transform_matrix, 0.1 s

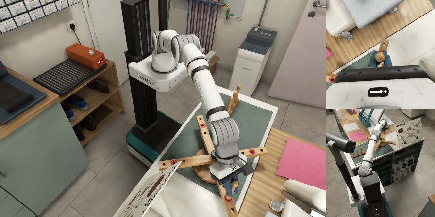R 748 -461 134, 40 -14 -90, -33 -94 0, 15. Base. Camera 783 -826 820, -47 52 -71, 76 65 -2
matrix: 0.854 -0.329 0.403 0.748 -0.296 -0.944 -0.143 -0.461 0.428 0.003 -0.904 0.134; gripper: 0.015
base: 0.000 0.000 0.000

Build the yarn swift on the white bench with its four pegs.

matrix: 0.855 -0.329 0.401 0.748 -0.296 -0.944 -0.142 -0.461 0.426 0.003 -0.905 0.136; gripper: 0.000
